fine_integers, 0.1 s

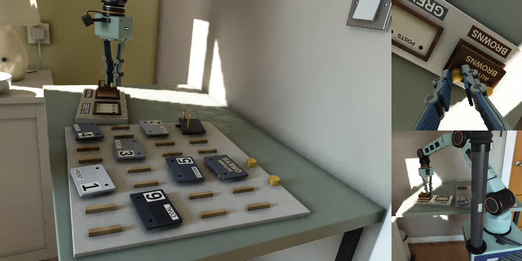R 489 361 75, 0 0 -100, -47 88 0, 20. Base. Camera 195 -588 319, 50 78 -37, 86 -50 11
48909,36068,7487,7661,-30458,14,1970,0,0,0

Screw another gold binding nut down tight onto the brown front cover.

48912,36064,7489,5985,-30830,9,1400,0,1,0
